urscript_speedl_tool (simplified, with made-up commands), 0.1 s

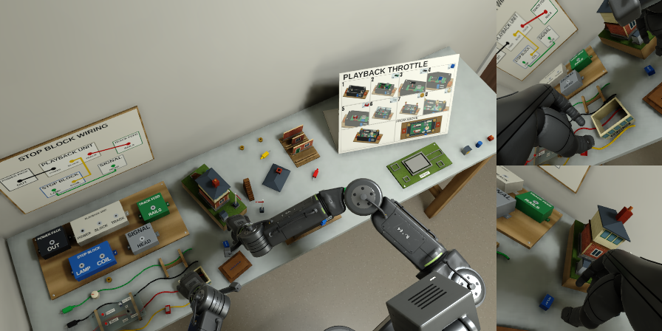R -27 1319 493, -13 99 -5, -37 -1 93, 20, tips 12 17 105, 12 62 105, 5 37 63, -8 33 56, -18 33 50. L -116 1255 313, 1 100 -3, 63 -3 -78, 8, tips 13 -25 105, 13 -54 106, 6 -37 63, -9 -34 55, -18 -32 50. Base. Camera 2256, 2 87 49, 100 -2 0

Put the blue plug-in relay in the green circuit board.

right: speedl(in_tool([0.033, 0.006, 0.072, 0.00, 0.00, 0.00]), a=5)
right: rq_move(191)
right: set_thumb([0.000, 0.000, 0.000])
right: set_index([0.000, 0.000, 0.000])
right: set_middle([0.000, 0.000, 0.000])
right: set_ring([0.000, 0.000, 0.000])
right: set_little([0.000, 0.000, 0.000])
left: speedl(in_tool([0.000, 0.000, 0.000, 0.00, 0.00, 0.00]), a=5)
left: rq_move(231)
left: set_thumb([0.000, 0.000, 0.000])
left: set_index([0.000, 0.000, 0.000])
left: set_middle([0.000, 0.000, 0.000])
left: set_ring([0.000, 0.000, 0.000])
left: set_little([0.000, 0.000, 0.000])
set_base([0.000, 0.000, 0.00])
